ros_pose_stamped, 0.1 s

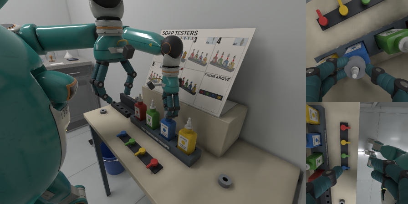R 295 -121 275, -1 0 -100, -96 -29 1, 49, tips 0 -33 145, 12 32 147, -12 32 146. L 487 -105 150, -1 -2 -100, 26 96 -2, 26, tips 0 21 145, 12 -21 146, -12 -23 146. Base. Camera 205 -490 427, 43 78 -44, 87 -48 0
right_pose: {position: {x: 0.2946, y: -0.1215, z: 0.2751}, orientation: {x: 0.803, y: -0.596, z: -0.003, w: 0.001}}
right_gripper: {position: 0.0487}
right_thumb: {thumb_x: 0.0000, thumb_y: -0.0335, thumb_z: 0.1455}
right_index: {index_x: 0.0115, index_y: 0.0325, index_z: 0.1467}
right_middle: {middle_x: -0.0115, middle_y: 0.0322, middle_z: 0.1464}
left_pose: {position: {x: 0.4872, y: -0.1050, z: 0.1499}, orientation: {x: -0.134, y: -0.991, z: 0.009, w: 0.002}}
left_gripper: {position: 0.0258}
left_thumb: {thumb_x: 0.0000, thumb_y: 0.0207, thumb_z: 0.1447}
left_index: {index_x: 0.0115, index_y: -0.0214, index_z: 0.1460}
left_middle: {middle_x: -0.0115, middle_y: -0.0229, middle_z: 0.1464}
base: {forward: 0.0000, left: 0.0000, turn_left: 0.000}

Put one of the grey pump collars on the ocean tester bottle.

right_pose: {position: {x: 0.2946, y: -0.1215, z: 0.2750}, orientation: {x: 0.803, y: -0.596, z: -0.003, w: 0.001}}
right_gripper: {position: 0.0488}
right_thumb: {thumb_x: 0.0000, thumb_y: -0.0330, thumb_z: 0.1455}
right_index: {index_x: 0.0115, index_y: 0.0320, index_z: 0.1467}
right_middle: {middle_x: -0.0115, middle_y: 0.0325, middle_z: 0.1464}
left_pose: {position: {x: 0.4871, y: -0.1049, z: 0.1448}, orientation: {x: -0.194, y: -0.981, z: 0.009, w: 0.002}}
left_gripper: {position: 0.0110}
left_thumb: {thumb_x: 0.0000, thumb_y: -0.0013, thumb_z: 0.1357}
left_index: {index_x: 0.0115, index_y: -0.0034, index_z: 0.1390}
left_middle: {middle_x: -0.0115, middle_y: -0.0009, middle_z: 0.1384}
base: {forward: 0.0001, left: 0.0000, turn_left: 0.000}
